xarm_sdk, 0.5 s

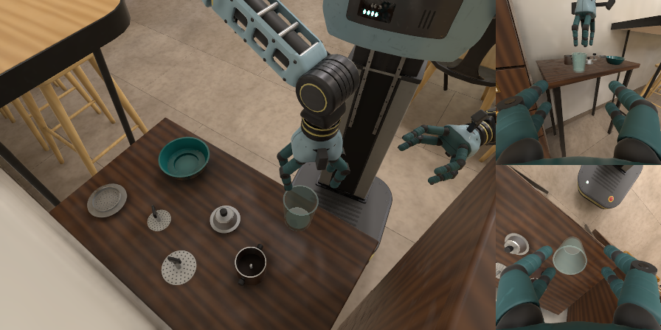R 427 -40 132, 0 0 -100, -50 87 0, 72, tips 19 -44 131, 19 44 131, -19 44 131, -19 -44 131. L 228 154 65, 76 -64 -8, -64 -77 2, 85, tips 19 51 131, 19 -51 131, -19 -51 131, -19 51 131. Base. Camera 790 40 654, -51 -31 -80, -46 89 -5
right.set_servo_cartesian([427.0, -40.4, 131.8, -179.8, 0.2, -150.1])
right.set_gripper_position(548)
right.move_thumb(18.6, -44.2, 130.7)
right.move_index(18.6, 44.0, 131.2)
right.move_middle(-18.6, 44.0, 131.2)
right.move_ring(-18.6, -44.0, 131.2)
left.set_servo_cartesian([228.4, 153.9, 65.0, 165.1, -85.5, -25.1])
left.set_gripper_position(648)
left.move_thumb(18.6, 50.7, 131.3)
left.move_index(18.6, -50.6, 130.9)
left.move_middle(-18.6, -50.7, 130.9)
left.move_ring(-18.6, 50.8, 130.9)
base.move(0.0, 0.0, 0.0)

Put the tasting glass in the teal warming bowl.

right.set_servo_cartesian([458.2, -43.8, 112.5, -180.0, -0.2, -140.1])
right.set_gripper_position(547)
right.move_thumb(18.6, -44.4, 130.7)
right.move_index(18.6, 43.7, 130.8)
right.move_middle(-18.6, 43.7, 130.8)
right.move_ring(-18.6, -43.7, 130.8)
left.set_servo_cartesian([229.3, 154.0, 64.7, 163.8, -85.6, -23.8])
left.set_gripper_position(652)
left.move_thumb(18.6, 50.9, 131.2)
left.move_index(18.6, -51.0, 130.9)
left.move_middle(-18.6, -51.0, 130.9)
left.move_ring(-18.6, 51.0, 130.8)
base.move(0.1, 0.1, 0.0)
